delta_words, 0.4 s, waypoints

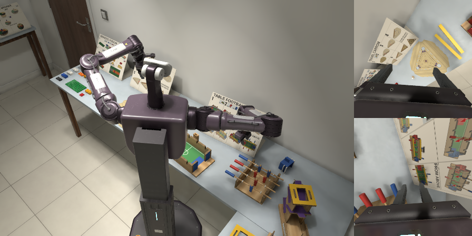R 393 1298 1193, 24 96 16, 71 -28 65, 34. L -242 1015 1579, 7 91 42, -7 42 -90, 110. Base. Camera 1446, -1 68 74, 100 2 0

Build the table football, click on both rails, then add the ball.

R right 144 up 3 near 42 tipnear 12 cw 2 tipright 2 L right 0 B500500500
